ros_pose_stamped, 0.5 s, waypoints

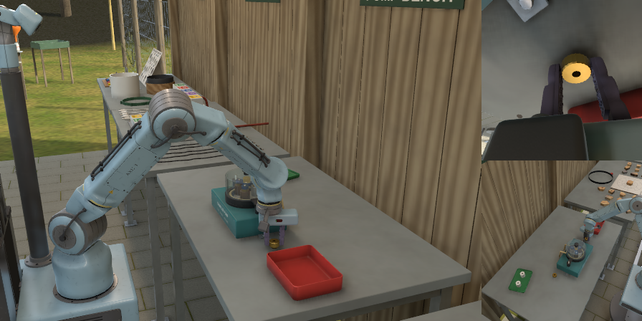R 551 -93 21, -1 -1 -100, 95 -31 0, 29. Base. Camera 91 -1230 671, 30 90 -32, 95 -32 -1
pose: {position: {x: 0.5512, y: -0.0928, z: 0.0214}, orientation: {x: 0.809, y: 0.588, z: -0.006, w: 0.002}}
gripper: {position: 0.0287}
base: {forward: 0.0000, left: 0.0000, turn_left: 0.000}

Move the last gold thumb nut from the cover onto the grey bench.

pose: {position: {x: 0.5511, y: -0.0925, z: 0.0203}, orientation: {x: 0.808, y: 0.589, z: -0.005, w: 0.001}}
gripper: {position: 0.0442}
